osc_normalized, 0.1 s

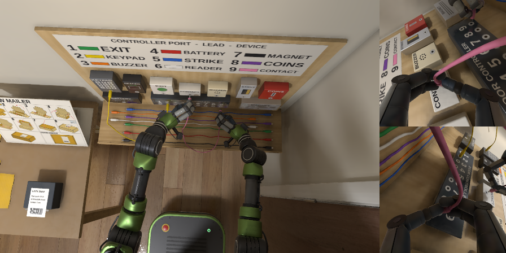R 711 -119 121, 67 74 1, -43 38 82, 0, tips 0 -6 127, 12 2 128, -12 13 132. L 712 -7 259, 69 -72 -6, 34 40 -85, 0, tips 0 6 126, 12 -4 128, -12 -13 131. Base. Camera 394 -37 1268, 22 3 -98, 5 -100 -2

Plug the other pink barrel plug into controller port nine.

[0.010, 0.000, -0.001, 0.001, 0.002, -0.005, 1.00, 0.000, 0.000, 0.000, 0.000, 0.000, 0.000, 0.000, 0.000, 0.000, 0.011, 0.000, -0.003, 0.000, 0.000, 0.000, 1.00, 0.000, 0.000, 0.000, 0.000, 0.000, 0.000, 0.000, 0.000, 0.000, 0.000, 0.000, 0.000]
